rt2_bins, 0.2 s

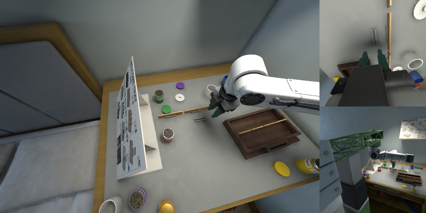R 695 -111 111, 0 0 -100, 100 3 0, 30. Base. Head -12 58. Camera 510 181 541, 52 -11 -85, -21 -98 0

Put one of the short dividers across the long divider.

0 144 162 129 127 129 127 174 128 128 128 128 128
